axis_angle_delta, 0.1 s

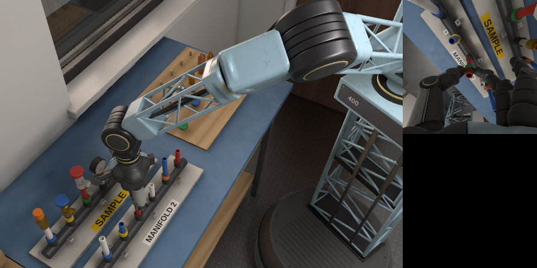R 784 -241 161, 0 2 -100, -17 -99 -2, 18, tips 0 -23 175, 30 95 176, 0 19 178, -30 95 176. Base. Camera 1024 362 1154, -40 -52 -75, -81 59 2

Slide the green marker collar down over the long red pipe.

position: 0.0 0.0 -3.4; rotation: -0.11 -0.93 -0.36 0.1; gripper: 0.3; thumb: 0.0 1.0 -0.4; index: 0.0 0.0 0.0; middle: 0.0 -1.4 -0.6; ring: 0.0 0.0 0.0
base: 0.0 0.0 0.0
